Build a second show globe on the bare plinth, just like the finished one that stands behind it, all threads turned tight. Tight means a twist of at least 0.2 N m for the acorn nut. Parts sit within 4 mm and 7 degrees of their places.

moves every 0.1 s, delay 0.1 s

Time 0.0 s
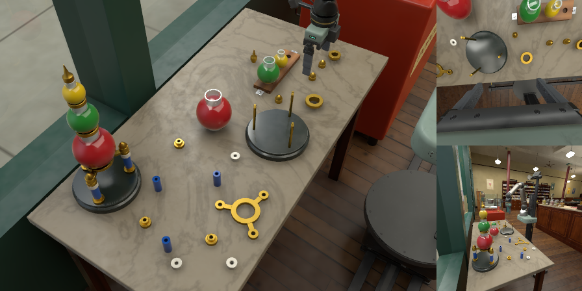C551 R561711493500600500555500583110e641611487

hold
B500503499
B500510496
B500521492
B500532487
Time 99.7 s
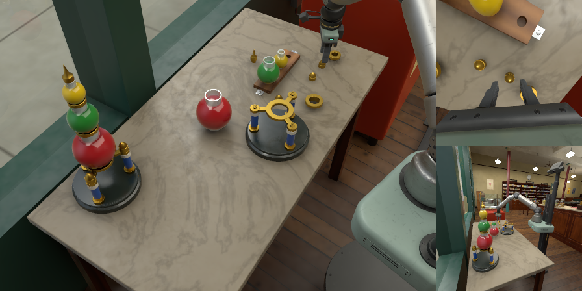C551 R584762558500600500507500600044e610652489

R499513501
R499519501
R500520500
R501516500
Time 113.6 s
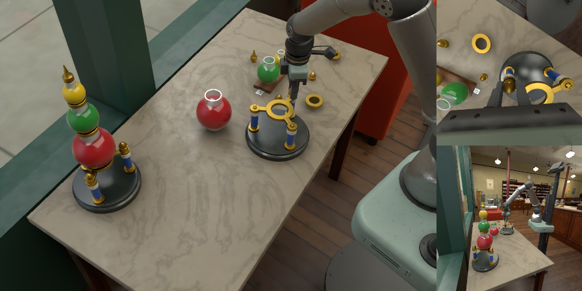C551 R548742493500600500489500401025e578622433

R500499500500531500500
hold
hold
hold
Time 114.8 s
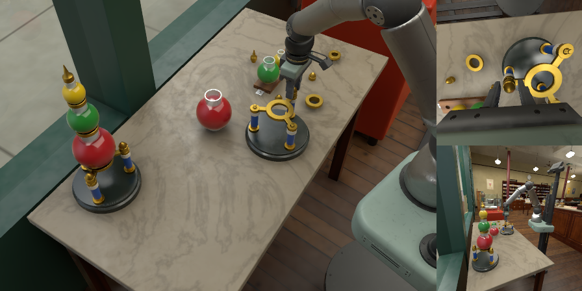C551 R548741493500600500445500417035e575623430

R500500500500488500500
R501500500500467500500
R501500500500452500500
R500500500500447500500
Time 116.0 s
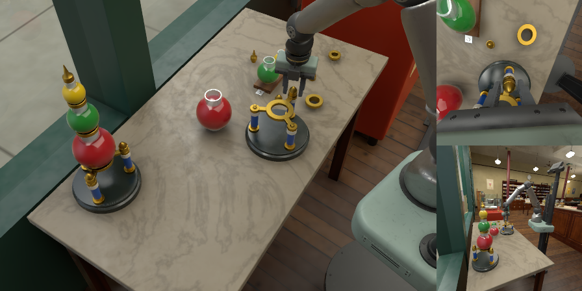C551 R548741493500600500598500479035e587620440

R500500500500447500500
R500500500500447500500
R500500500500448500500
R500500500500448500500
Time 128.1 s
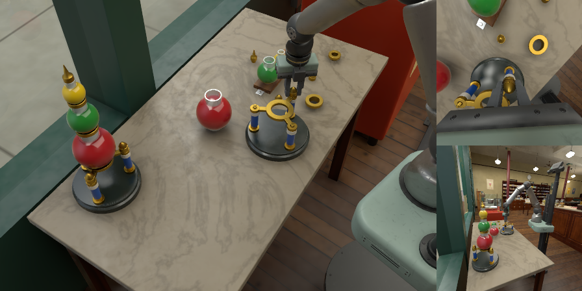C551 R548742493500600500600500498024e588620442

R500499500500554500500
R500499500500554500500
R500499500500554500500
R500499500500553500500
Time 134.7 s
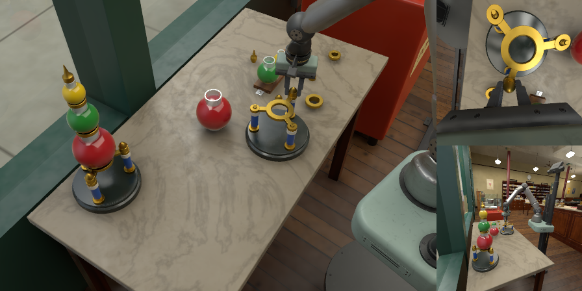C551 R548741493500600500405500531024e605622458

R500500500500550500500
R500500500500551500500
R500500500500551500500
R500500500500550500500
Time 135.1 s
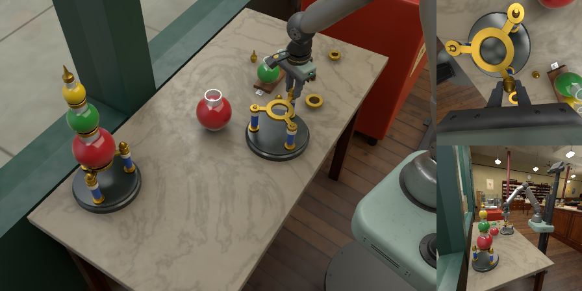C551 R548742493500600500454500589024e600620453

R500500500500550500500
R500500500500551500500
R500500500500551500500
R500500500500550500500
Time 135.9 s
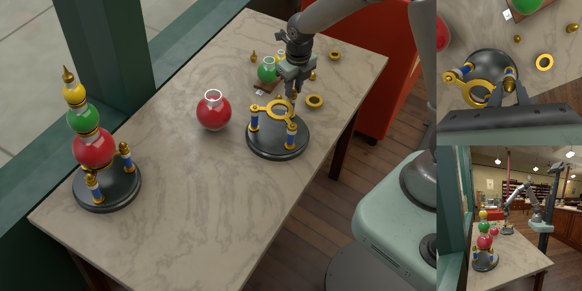C551 R548742493500600500588500548024e591619444

R500500500500550500500
R500500500500551500500
R500500500500551500500
R500499500500550500500
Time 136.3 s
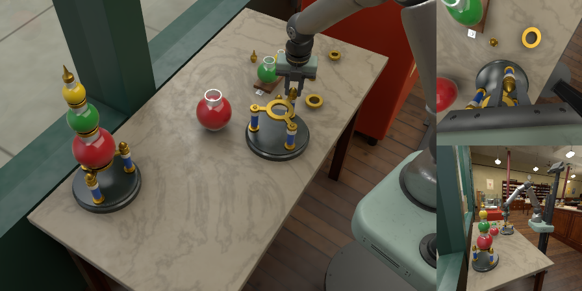C551 R548742493500600500596500473024e587620440

R500499500500551500500
R500499500500551500500
R500500500500552500500
R501500500500552500500
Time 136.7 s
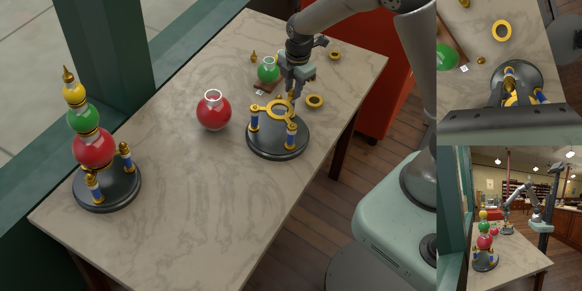C551 R548742493500600500550500414025e582621436

R500500500500552500500
R500500500500540500500
R500500500500519500500
R500500500500505500500
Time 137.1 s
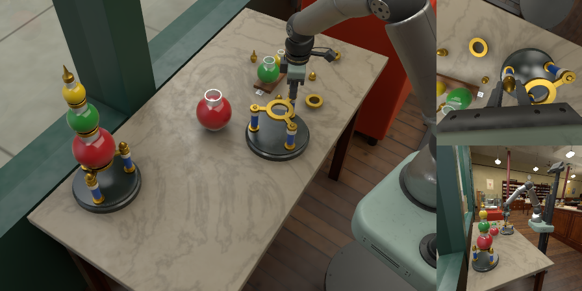C551 R548741493500600500482500402025e577622432

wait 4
R500502500
hold
hold
R500500500
hold
hold
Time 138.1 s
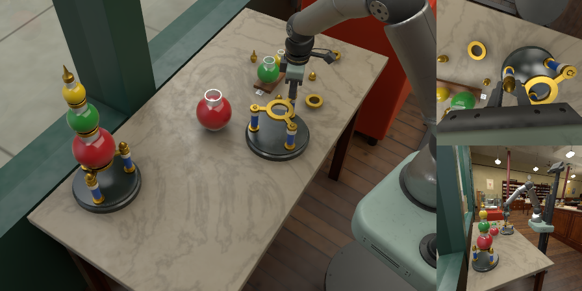C551 R548741493500600500478500403024e577622432

hold
R500500500500500500513
hold
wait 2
R500501500500492500500
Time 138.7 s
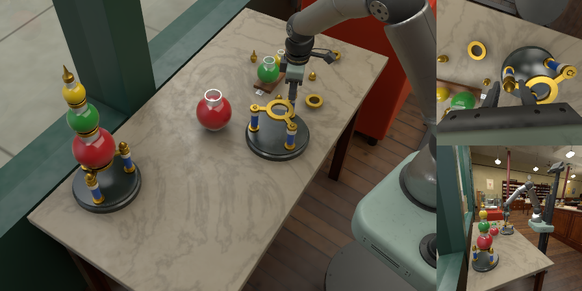C551 R548741493500600500478500403037e577622432

R500501500500471500500
R500501500500453500500
R500501500500447500500
R500500500500447500500
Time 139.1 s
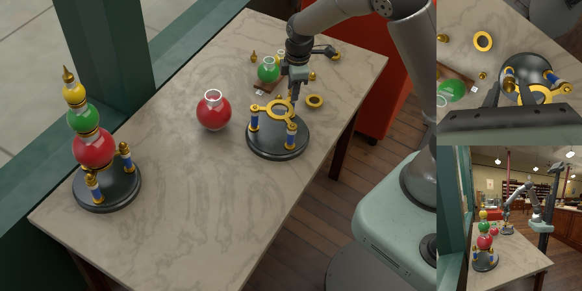C551 R548742493500600500517500402037e579622434

R500500500500447500500
R500500500500446500500
R500500500500446500500
R500496500500455500500
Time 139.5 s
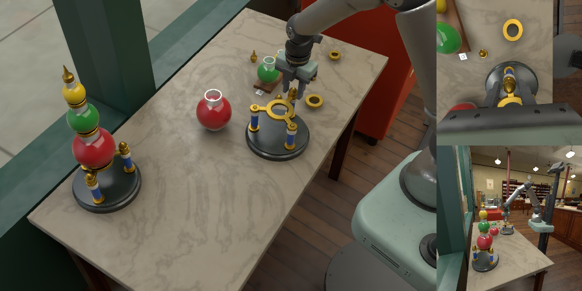C551 R548742493500600500584500446037e584620439

R500488500500477500500
R500480501500493500500
R501476502
R505478509499498500506
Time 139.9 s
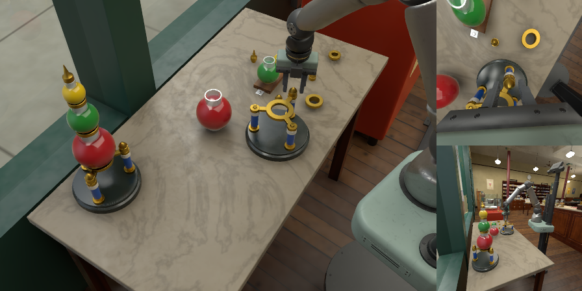C551 R548737493500600501599500485037e589618439

R512485522499495500500
R517494535500492500500
R521503541500489500500
R522509544500487500500
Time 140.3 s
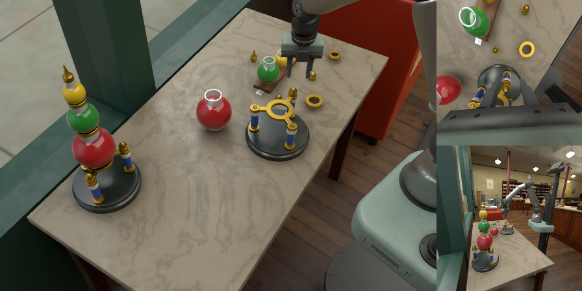C551 R552730502500600500600500493043e593618441

R523514544500486500500
R522518543500485500500
R521521542501484500500
R520525540501485500500
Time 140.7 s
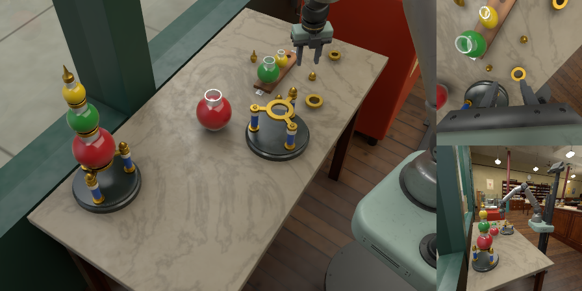C551 R562736521500600499599500514043e593624455

R519529537500486500500
R517533533500487500500
R513535525501489500500
R508533517501492500500
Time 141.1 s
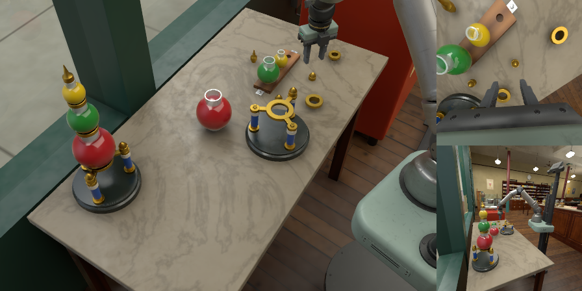C551 R571749538500600499593500536043e595635470

R504526508501495501500
R501519503501497501500
R501511501500499500500
R500506500
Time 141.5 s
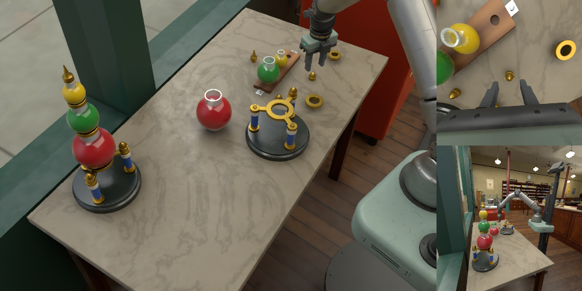C551 R573761542499600500590500544043e596643478

hold
hold
hold
R500507500
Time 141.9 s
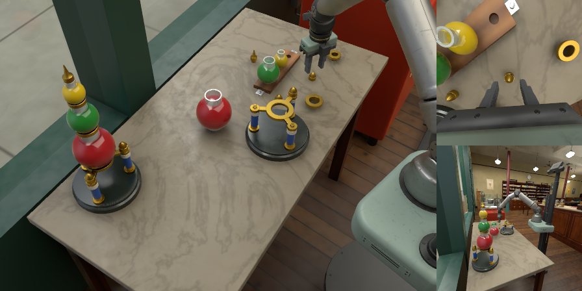C551 R573762542500600500590500544043e595644478

R499514501
R499519501
R500519500
R500516500
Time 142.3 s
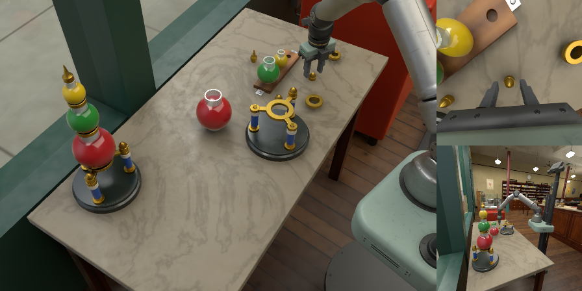C551 R573769543500600500590500544043e594647480

R500510500
hold
R500501500
R500500500500500500460
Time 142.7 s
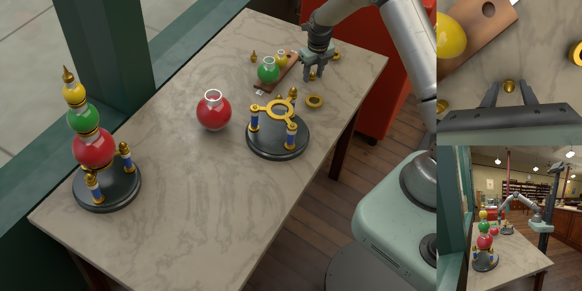C551 R573772543500600500590500544043e594649482

R500500500500500500460
R500500500500500500466
hold
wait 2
R500490500500499500500
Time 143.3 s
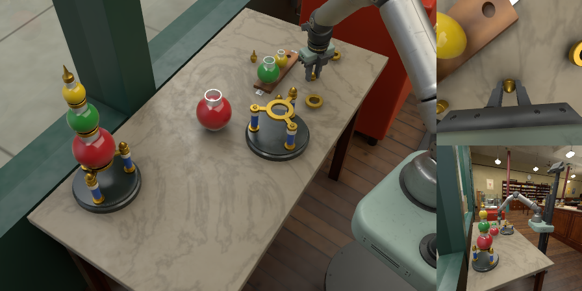C551 R573772543500600500590500544024e594650482

R499479498500498500500
R497467492500495500500
R494460484500491500500
R491458475500489500500
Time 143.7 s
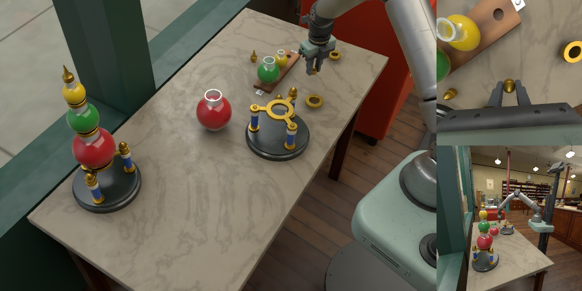C551 R572762540500600500587500549024e595644478

R489461469500487500500
R488465464500485499500
R486468461499484500500
R485471459499484500500
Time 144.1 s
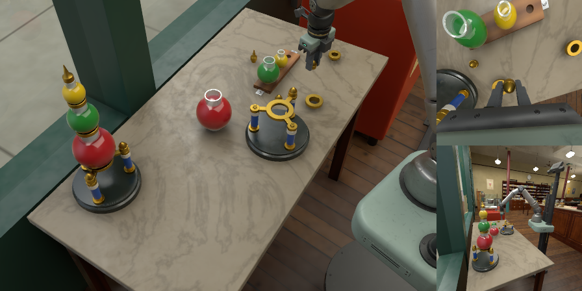C551 R567745526500600501575500566024e598629465

R485474457500483500500
R484476455500482500500
R484478455499483500500
R484481454499483499500
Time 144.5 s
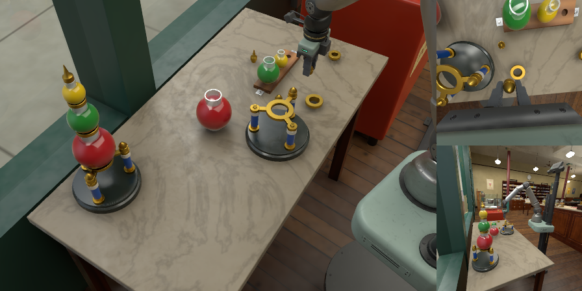C551 R560733507499600501555500584024e601619450

R483484453500483499500
R483487453500483500500
R483490452499484500500
R483494451499485500500
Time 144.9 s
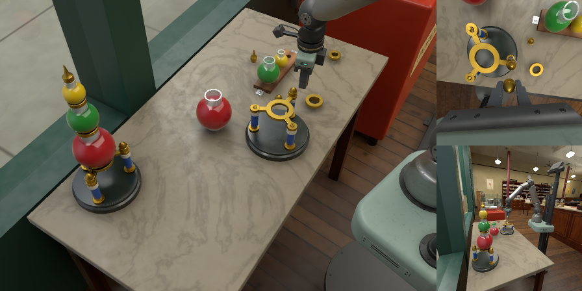C551 R553727486500600501531499595024e604613437

R483500452500486500500
R485509458500488500500
R487518465499491500500
R492520478499494500500
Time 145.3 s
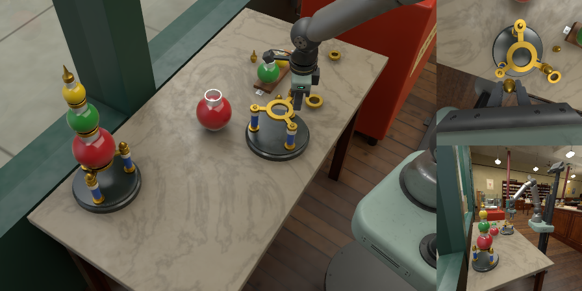C551 R546729466500600501512499599024e604610430

R497519490500496500500
R499513498500498501500
R500508500
R500503500
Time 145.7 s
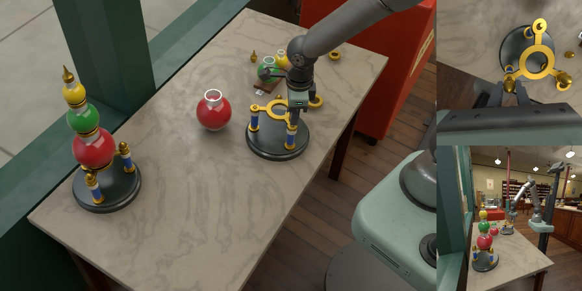C551 R544736462500600500507500600024e600612432

hold
hold
hold
R500503500
R500506500
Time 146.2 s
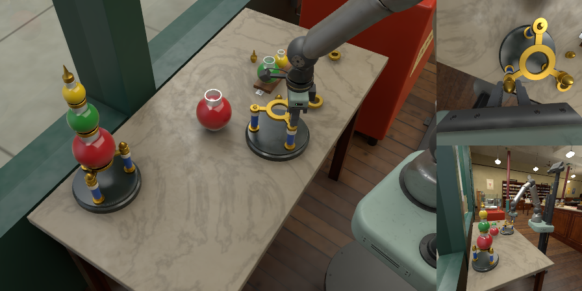C551 R544737462500600500507500600024e600612432

R500508500
R500507500
R500506500
R500505500
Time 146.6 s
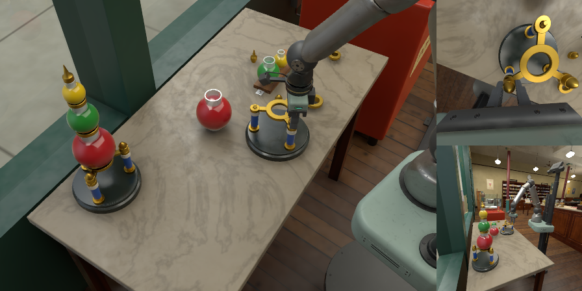C551 R544740462500600500507500600024e598613434

R500503500
hold
hold
R500502500500521500500
R500502500500542500500
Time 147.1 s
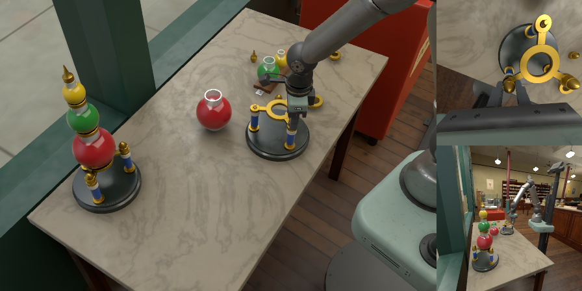C551 R544741462500600500507500600024e597613434

R500502500500549500500
R500502500500550500500
R500502500500551500500
R500502500500551500500
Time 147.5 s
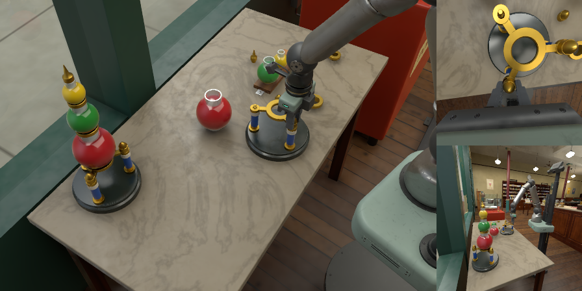C551 R544741462500600500568500573024e595613431

R500502500500550500500
R500502500500550500500
R500502500500550500500
R500502500500550500500
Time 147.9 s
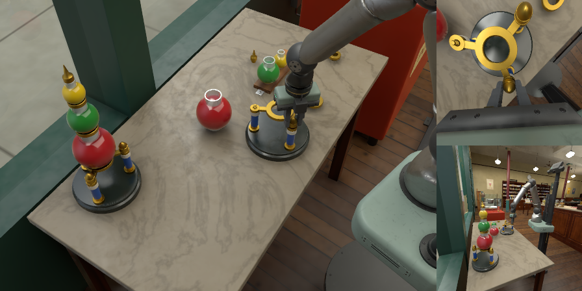C551 R544741462500600500600500505024e593613428

R500502500500551500500
R500502500500551500500
R500502500500550500500
R501502500500550500500
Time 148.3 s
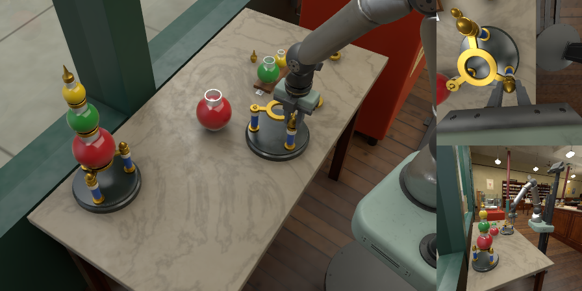C551 R544741462500600500576500435024e590614424

R501501500500551500500
R501501500500551500500
R501501500500550500500
R501501500500546500500
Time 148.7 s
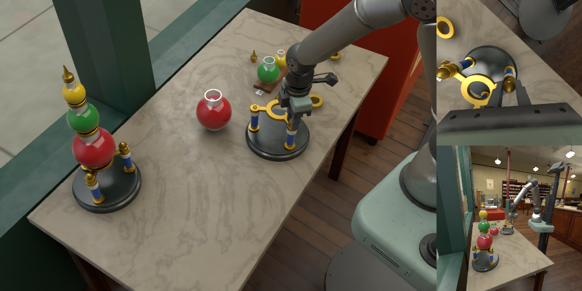C551 R544741462500600500510500401024e587614420

R501501500500529500500
R501501500500511500500
hold
hold
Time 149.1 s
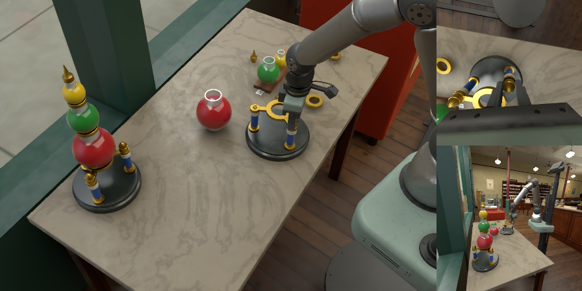C551 R544741462500600500466500406024e586615418

R500500500
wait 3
R500500500500500500510
hold
R500500500500498500500
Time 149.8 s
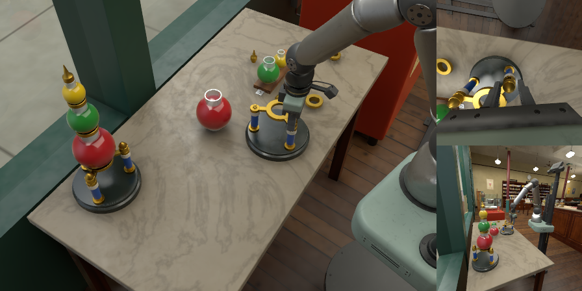C551 R544741462500600500466500406034e586615418

R500501500500481500500
R500501500500461500500
R501501500500450500500
R501500500500447500500
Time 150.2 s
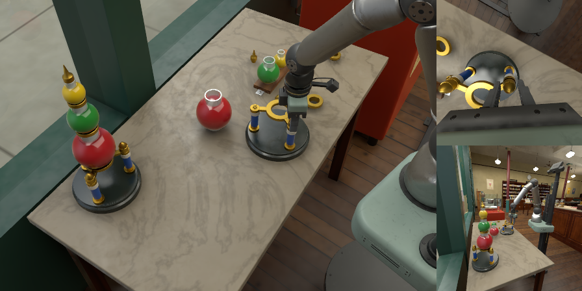C551 R544741462500600500505500400034e587614420

R500500500500447500500
R500500500500448500500
R500500500499448500500
R500500500499447500500
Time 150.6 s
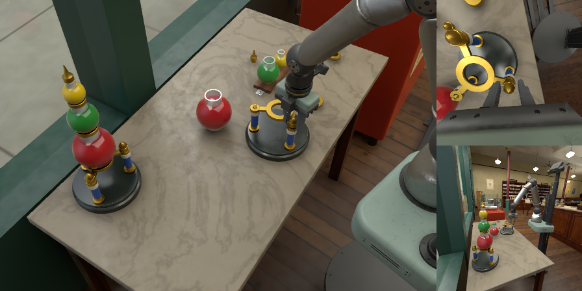C551 R544741462500600500576500434034e590614424

R500500500500447500500
R500500500500448500500
R500500500500448500500
R500500501500447500500
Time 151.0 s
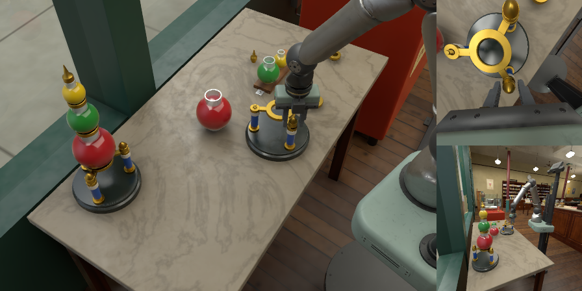C551 R544741462500600500600500509034e592613428

R500500500500447500500
R500500500500448500500
R500500500500447500500
R500500500500447500500
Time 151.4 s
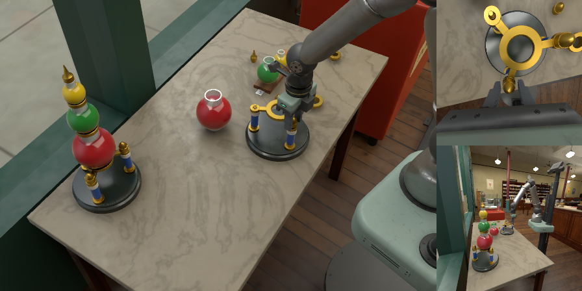C551 R544741462500600500562500578034e595613431

R500500500500448500500
R500500500500448500500
R500500500500447500500
R500500500500447500500
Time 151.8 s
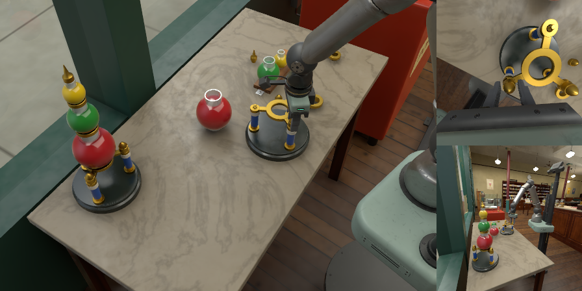C551 R544741462500600500486500599034e597614435

R500500500500447500500
R500501500500447500500
R500500500500448500500
R500500500500448500500
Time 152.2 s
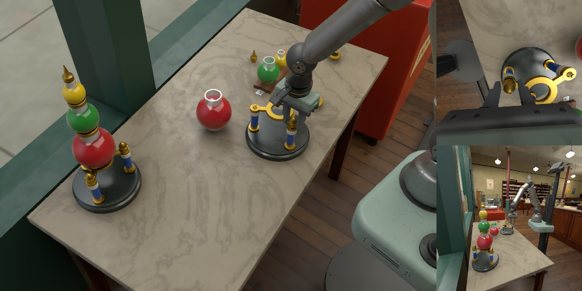C551 R544741462500600500418500558034e600614439

R500500500500448500500
R500500500500447500500
R500500500500447500500
R500500500500449500500
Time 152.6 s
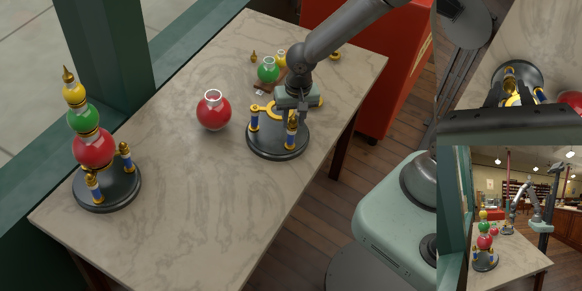C551 R544741462500600500402500481034e603615444

R500500500500460500500
R500500500500473500500
R500500500500486500500
hold
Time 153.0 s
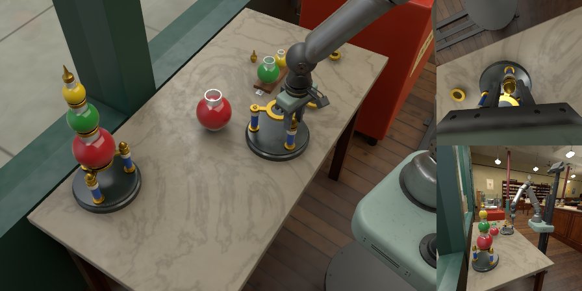C551 R544741462500600500425500433034e605617449

hold
R500500500500501500466
hold
hold
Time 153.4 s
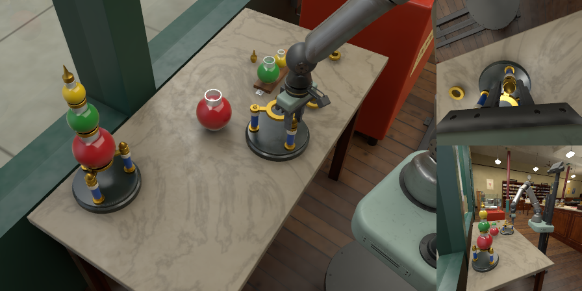C551 R544741462500600500426500433024e606617449

hold
R500500500500501500500
R500500500500518500500
R500500500500541500500
R500500500500552500500
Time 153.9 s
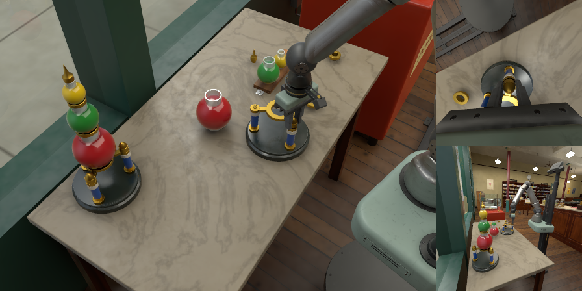C551 R544741462500600500414500449024e605617448

R500500500500554500500
R500500500500554500500
R500500500500554500500
R500500500500554500500
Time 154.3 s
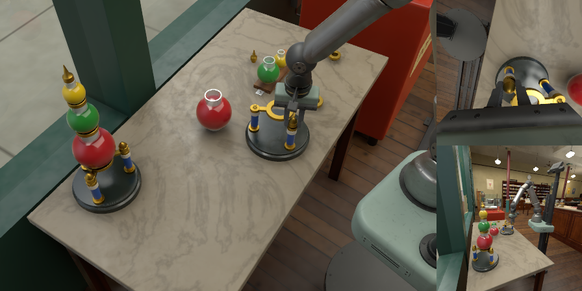C551 R544741462500600500404500529024e601615443

R500500500500554500500
R500500500500554500500
R500500500500554500500
R500500500500554500500
